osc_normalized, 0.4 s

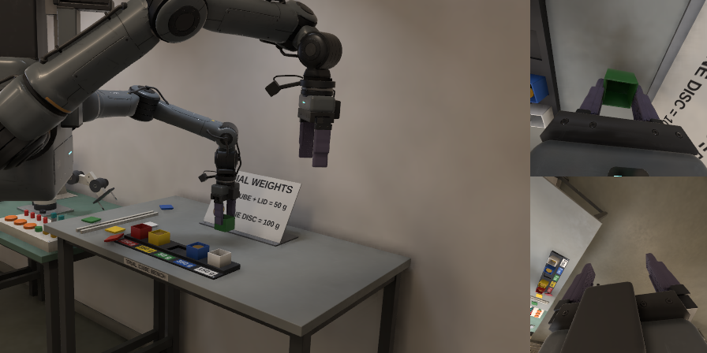R 590 -151 420, 0 0 -100, 0 -100 0, 94. L 502 543 82, 1 1 -100, 73 69 1, 49. Base. Camera 290 -1176 595, 19 96 -20, 98 -19 5

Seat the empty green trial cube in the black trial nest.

[0.000, 0.000, 0.000, 0.000, 0.000, 0.000, -1.00, -0.487, -0.329, 0.054, -0.003, 0.005, -0.025, 0.17, 0.000, 0.000, 0.000]
